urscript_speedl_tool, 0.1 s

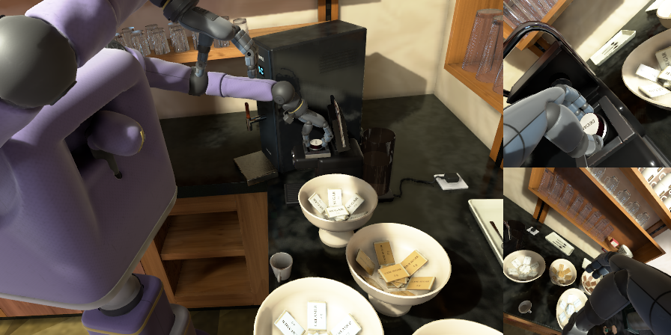R -71 210 647, 0 100 0, 97 0 -23, 83, tips 17 -11 104, 26 92 107, 7 92 107. L 144 607 1031, -1 100 1, -100 -1 0, 34, tips 17 -14 106, 26 -64 106, 7 -64 106. Camera 1728, -6 55 83, 99 11 0

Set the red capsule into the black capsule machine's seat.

speedl(in_tool([0.000, 0.000, 0.000, 0.00, 0.00, 0.00]), a=5) # right
rq_move(0) # right
set_thumb([0.000, 0.000, 0.000]) # right
set_index([0.000, 0.000, 0.000]) # right
set_middle([0.000, 0.000, 0.000]) # right
speedl(in_tool([0.000, 0.000, 0.000, 0.00, 0.00, 0.00]), a=5) # left
rq_move(142) # left
set_thumb([0.009, 0.024, 0.001]) # left
set_index([0.000, -0.031, 0.001]) # left
set_middle([0.000, -0.030, 0.001]) # left
